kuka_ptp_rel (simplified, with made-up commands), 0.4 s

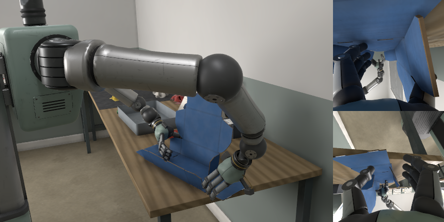R joints 87 50 -125 84 -34 32 -53, 517 -241 867, -8 56 -82, -100 -9 4, 66, tips 0 -43 145, 23 41 147, 0 41 147, -23 41 147. L joints 65 44 -108 73 -9 38 -48, 580 120 863, 12 -86 -50, 99 7 13, 84, tips 0 51 145, 23 -55 147, 0 -50 147, -23 -50 147. Torso joints 820. Base. Camera -84 -971 1425, 47 83 -29, 86 -50 -5

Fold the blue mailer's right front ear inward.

R: PTP_REL {A1 -0.69, A2 -4.89, A3 1.52, A4 4.01, A5 -0.69, A6 -8.65, A7 3.25}
R: GRIP(66.1)
L: PTP_REL {A1 0.24, A2 0.08, A3 0.02, A4 0.19, A5 -0.19, A6 -0.05, A7 0.12}
L: GRIP(85.6)
L: SET_thumb({thumb_x 0.0, thumb_y 1.5, thumb_z -1.1})
L: SET_index({index_x 0.0, index_y 1.4, index_z 0.2})
SET_torso({t1 -2.4})
